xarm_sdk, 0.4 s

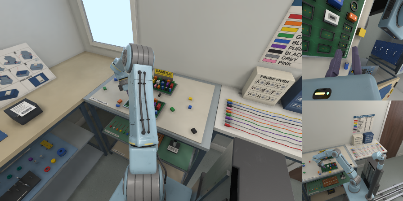R 362 -371 84, -49 28 -82, -49 69 53, 27. Base. Head -63 43. Camera -22 111 626, 33 -65 -68, -89 -45 0
arm.set_servo_cartesian([362.1, -370.8, 83.8, 147.1, -11.7, -137.1])
arm.set_gripper_position(316)
base.move(0.0, 0.0, 0.0)
head.move(-62.9, 43.0)

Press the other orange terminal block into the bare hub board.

arm.set_servo_cartesian([419.1, -379.0, 70.1, 164.3, 25.5, -112.2])
